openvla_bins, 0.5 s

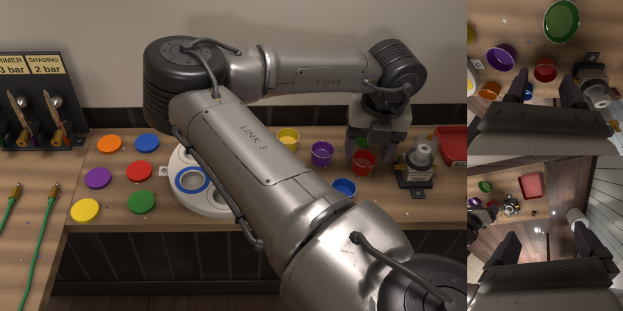R 500 -195 601, 1 66 75, 100 -4 2, 94. L 243 -14 780, 1 67 75, 99 11 -11, 56. Base. Camera 637, -1 -66 -75

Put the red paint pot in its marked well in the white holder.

128 128 128 128 128 128 255 128 132 132 128 128 128 152 128 128 128
